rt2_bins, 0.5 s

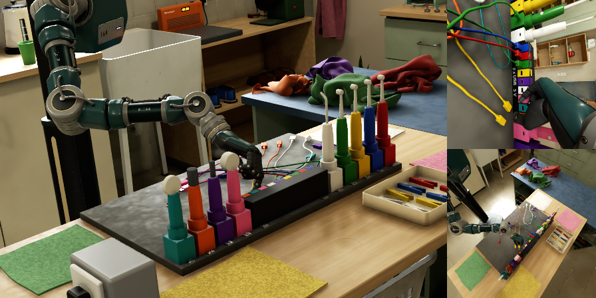R 667 -347 68, 19 -54 -82, 95 31 1, 13, tips 15 27 124, 15 67 125, 7 43 74, -10 40 66, -21 39 60. Base. Camera 1291 -1703 710, -42 84 -34, 91 41 -8

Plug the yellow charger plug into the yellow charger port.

0 129 128 127 128 128 128 221 128 128 128 128 128 128 128 128 128 128 128 128 128 128 128 128 128 128
